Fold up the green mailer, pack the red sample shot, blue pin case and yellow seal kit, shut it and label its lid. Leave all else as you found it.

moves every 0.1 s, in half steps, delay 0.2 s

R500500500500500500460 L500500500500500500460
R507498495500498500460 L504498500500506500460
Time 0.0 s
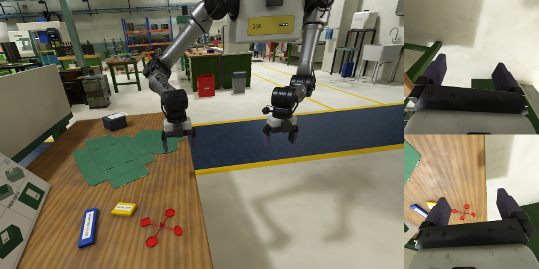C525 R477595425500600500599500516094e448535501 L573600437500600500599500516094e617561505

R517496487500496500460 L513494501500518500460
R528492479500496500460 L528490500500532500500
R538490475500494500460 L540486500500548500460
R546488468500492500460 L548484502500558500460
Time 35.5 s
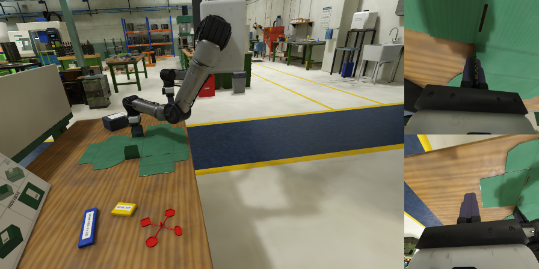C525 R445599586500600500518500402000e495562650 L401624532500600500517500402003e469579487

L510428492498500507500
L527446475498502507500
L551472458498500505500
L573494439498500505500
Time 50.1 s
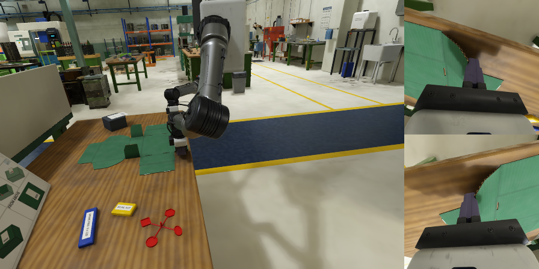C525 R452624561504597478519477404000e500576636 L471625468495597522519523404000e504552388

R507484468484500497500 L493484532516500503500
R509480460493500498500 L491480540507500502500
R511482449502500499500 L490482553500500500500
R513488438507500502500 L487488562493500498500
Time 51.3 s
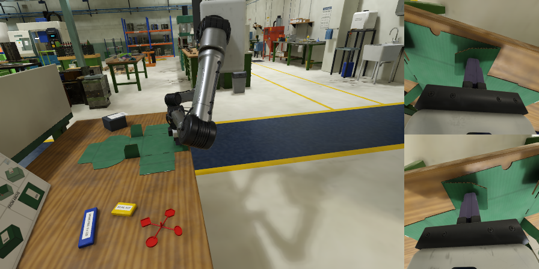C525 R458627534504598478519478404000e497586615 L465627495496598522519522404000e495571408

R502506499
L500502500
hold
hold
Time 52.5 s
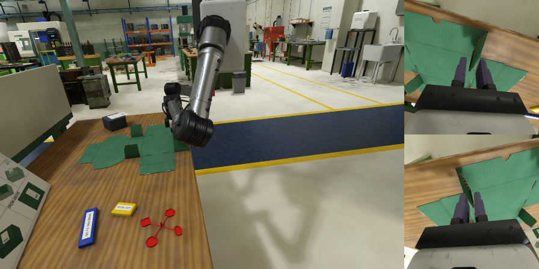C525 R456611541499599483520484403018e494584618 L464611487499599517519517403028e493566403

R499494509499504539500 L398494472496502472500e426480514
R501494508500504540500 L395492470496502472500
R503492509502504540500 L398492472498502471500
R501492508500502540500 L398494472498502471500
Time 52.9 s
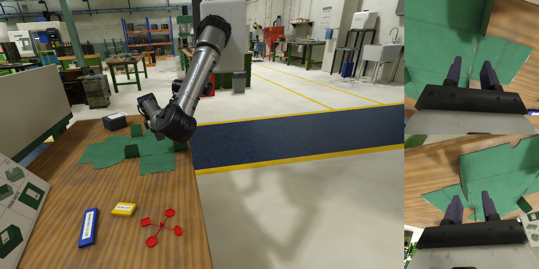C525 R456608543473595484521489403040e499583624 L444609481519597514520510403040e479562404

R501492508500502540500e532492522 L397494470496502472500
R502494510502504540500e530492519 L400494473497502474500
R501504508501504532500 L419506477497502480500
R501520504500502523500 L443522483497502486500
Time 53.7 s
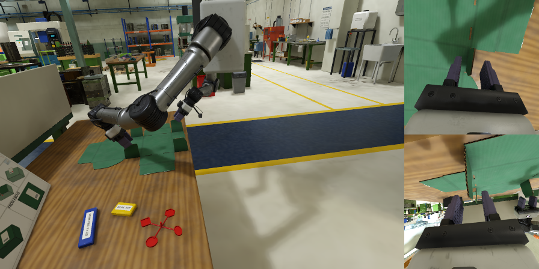C525 R456613546433573487520500402040e512580630 L410613472549586510519500402040e454557422

R500528500 L500530500
R500512500 L500514500
hold
hold
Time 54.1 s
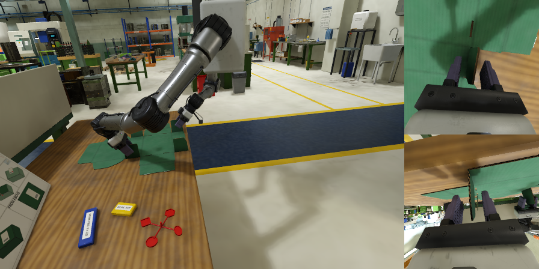C525 R457621546433573487520500402040e514581629 L410622472549586510519500402040e455560426

hold
Re479496506
Re452492514
Re439488514 L498500501
Re436486513
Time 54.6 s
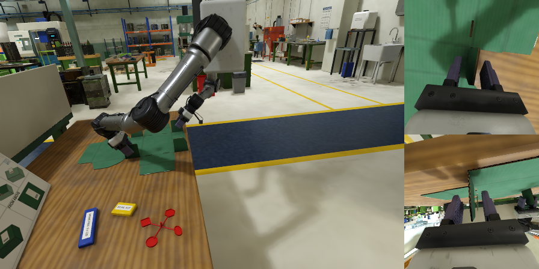C525 R457621546433573487520500402040e512580630 L411622472549587509519500402040e455561426

Re437484508
Re436484506
Re437482502
Re438482499
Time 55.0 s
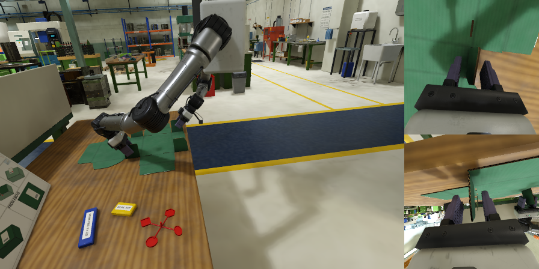C525 R457621546433573487520500402040e499578633 L410622472549587509519500402040e455561426

Re452486498
hold
hold
R502500499500500500460 L502500499500500500460
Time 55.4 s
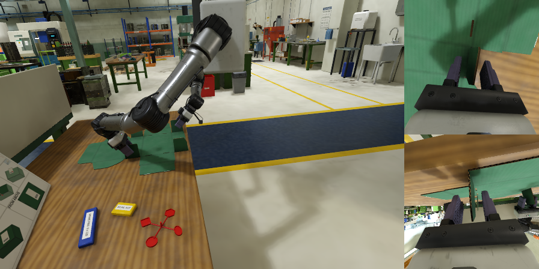C525 R456621546433573487519500402040e486574633 L410622472549587509519500402040e455561426

hold
hold
hold
hold
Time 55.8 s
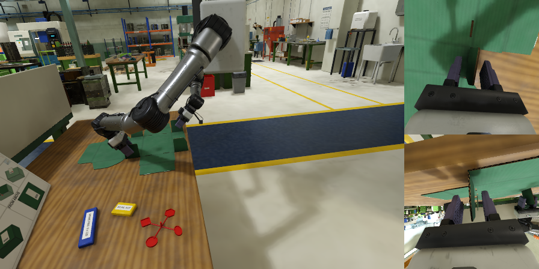C525 R457621546433573487519500402040e486574633 L410622472549587509519500402035e455561426

hold
hold
hold
hold
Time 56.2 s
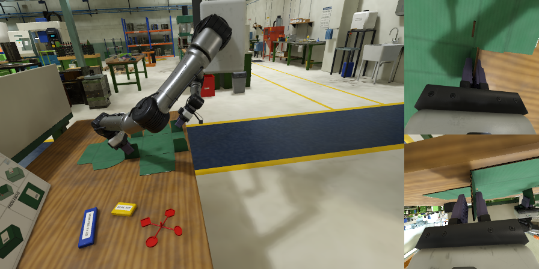C525 R457621546433573487519500402015e486574633 L410622472549587509519500402003e455561426

R500502506 L498500494
hold
R502502499 L496500500
R502502495 L495500504497502503500
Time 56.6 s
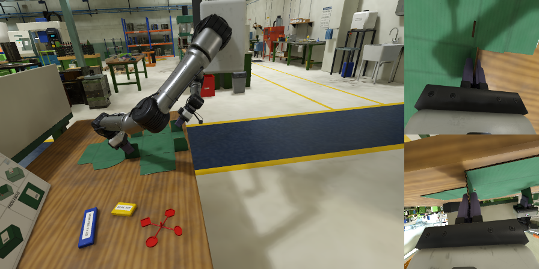C525 R456621545433573485520499402002e486574633 L411622473549586511520501402003e455561426

L500498504495502510500
R501502497 L505494502496502518500
L511492502495500527500
L515490501493500532500
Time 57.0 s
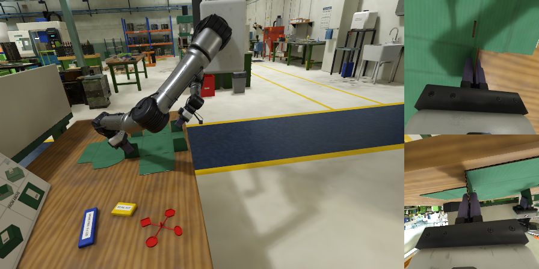C525 R457621545433573487519501402002e486575632 L410622473546588509519500402003e455561426

L516490503494500536500
L517492505495502538500
L518494504493502539500
L518494504492502537500
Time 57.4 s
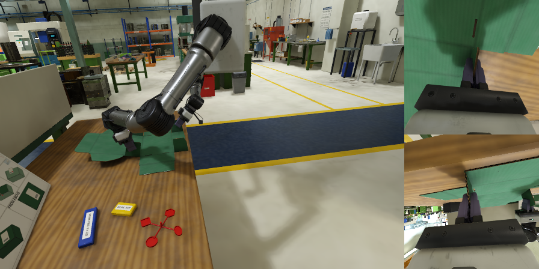C525 R457621545433574487520500402002e486575632 L413620474524597504520500402003e461561417

L518496504492502537500e529498474
L519498506493502539500e530500476
L521500505493502539500
L521502505492502537500
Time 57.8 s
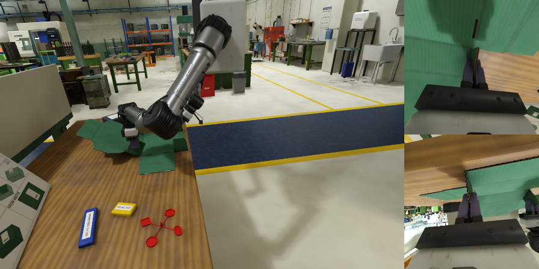C525 R457621545434574487520501402002e486575632 L416618474495600499520500402003e468561411

L518502504492502535500
L518504504493502532500
R497500499499500498500 L517504505495502527500
R495500498501500491500 L517506505496502518500
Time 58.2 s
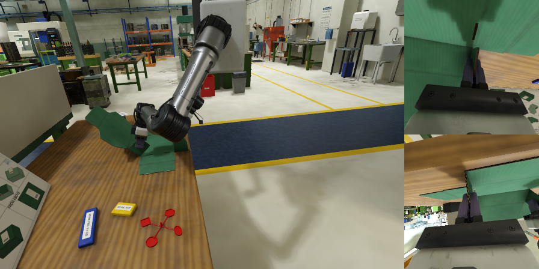C525 R457621545434574487520501402002e486575632 L420618475467594493520500402003e475563408

R490496497502502482500 L517506506499502498500
R488494496505502473500e468492493 L522510507505502479500
R483494495505502468500e462490489 L524512508507502466500
R480496492505504466500e463492486 L529514510508504459500
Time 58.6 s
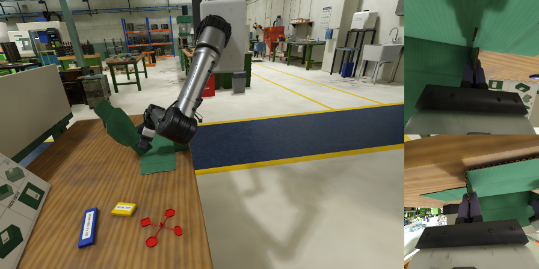C525 R456620545439578488520501402002e484574632 L423618475454588490520500402003e480565407

R480498492504506464500e461494482 L533518514508506459500
R479498491504506464500e460494478 L535518515509508460500
R478500491506506464500 L535520515508508463500
R478502491506506464500 L533522515505506468500
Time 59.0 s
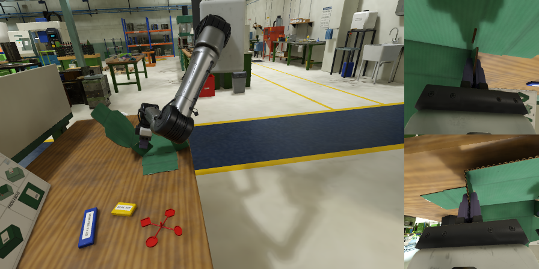C525 R453618545463593493522501402002e475571629 L425619475472596494522500403003e477563407

R478504491506506464500 L531522514505506473500
R478506491507506466500 L528522513504508477500
R479508491507506466500 L526520514504508477500
R480510492507506466500 L524520513503508480500
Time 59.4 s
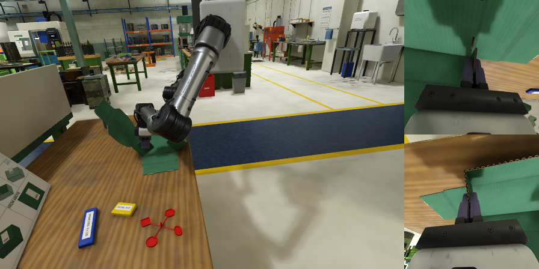C525 R449617544494600499522501402002e466569625 L427619476487599497522500403003e476563408

R480512492507506466500 L522520513504506482500
R482512492506506470500 L522520513503506484500
R489510493503504484500 L521518511
hold
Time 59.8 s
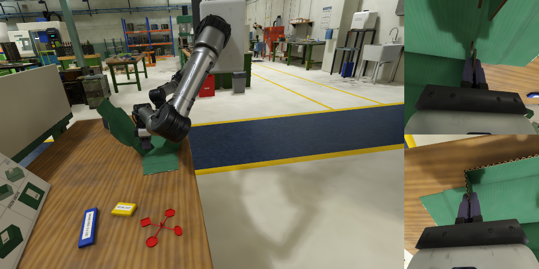C525 R444617543525597505521500402002e460569618 L429620476494600499522500402003e475563408

hold
hold
R487516494497500520505 L534524511502502489505e503504503
R474526493492498535500 L547532512502500489500
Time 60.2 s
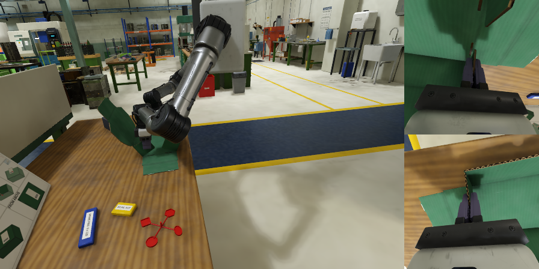C525 R443618542534594507521500402002e458569615 L429620476495600499522500402003e475563408

R467534491491500540505 L547536511
R471538491492502537500 L538538510
R478542491493504532500 L531540508502504489505
R485546493493502528500 L517534505
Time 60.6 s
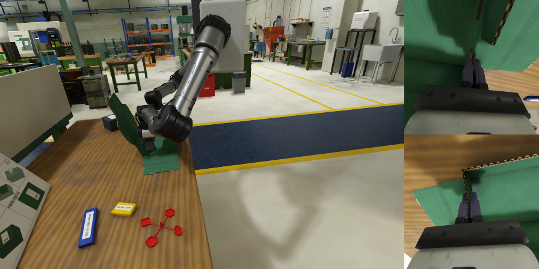C525 R438620541519598505524500403002e458568616 L433622477495600499524500403002e477564408

R492544495494504519500 L512530504502502493505
R497542497e508508497 L511530502
R504536499500502504505 L510530503
R506530500 L507526502
